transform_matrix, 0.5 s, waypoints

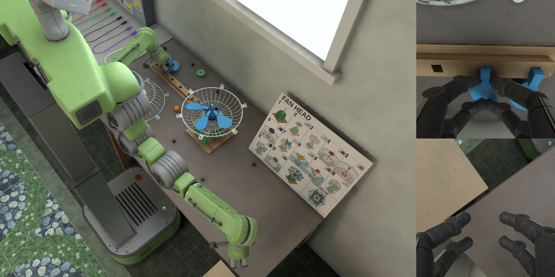R 122 -669 99, 0 1 -100, 56 83 1, 36, tips 19 -26 147, 18 26 146, -18 26 147, -18 -26 147. L 503 215 45, 36 0 -93, 0 100 0, 6, tips 18 10 147, 18 -12 147, -18 -4 146, -18 6 146. Base. Camera -165 -854 1350, 35 40 -84, 75 -66 0
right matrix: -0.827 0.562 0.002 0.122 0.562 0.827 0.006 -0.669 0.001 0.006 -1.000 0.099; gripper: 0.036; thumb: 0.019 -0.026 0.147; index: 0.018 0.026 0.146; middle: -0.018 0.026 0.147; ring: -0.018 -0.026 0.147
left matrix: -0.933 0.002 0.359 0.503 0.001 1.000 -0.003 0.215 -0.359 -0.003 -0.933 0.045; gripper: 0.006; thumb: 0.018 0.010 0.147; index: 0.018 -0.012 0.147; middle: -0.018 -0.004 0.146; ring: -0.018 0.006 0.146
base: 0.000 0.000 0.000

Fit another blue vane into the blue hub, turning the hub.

right matrix: -0.827 0.562 0.001 0.122 0.562 0.827 0.005 -0.669 0.002 0.005 -1.000 0.099; ring: -0.018 -0.025 0.147
left matrix: -0.933 0.002 0.359 0.503 -0.001 1.000 -0.009 0.208 -0.359 -0.009 -0.933 0.083; gripper: 0.000; thumb: 0.018 0.003 0.144; index: 0.018 -0.001 0.143; middle: -0.018 0.005 0.142; ring: -0.018 -0.002 0.142
